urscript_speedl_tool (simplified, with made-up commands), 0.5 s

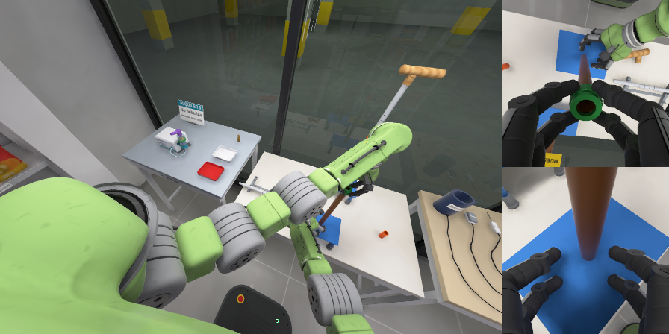R 338 841 356, 63 74 23, 35 0 -94, 51, tips 19 -34 147, 18 33 147, -18 34 146, -18 -36 146. L 368 539 362, -2 100 1, -96 -2 26, 12, tips 19 14 146, 18 -14 146, -18 -12 145, -18 13 146. Base. Camera 1662, 0 75 66, 100 0 0

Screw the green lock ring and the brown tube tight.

right: speedl(in_tool([0.000, 0.000, 0.000, 0.00, 0.00, 0.00]), a=5)
right: rq_move(150)
right: set_thumb([0.000, 0.000, 0.000])
right: set_index([0.000, 0.000, 0.000])
right: set_middle([0.000, 0.000, 0.000])
right: set_ring([0.000, 0.004, 0.001])
left: speedl(in_tool([-0.001, 0.000, -0.001, 0.01, -0.02, 1.11]), a=5)
left: rq_move(255)
left: set_thumb([0.000, 0.000, 0.000])
left: set_index([0.000, 0.000, 0.000])
left: set_middle([0.000, 0.000, 0.000])
left: set_ring([0.000, 0.000, 0.000])
set_base([0.000, 0.000, 0.000])
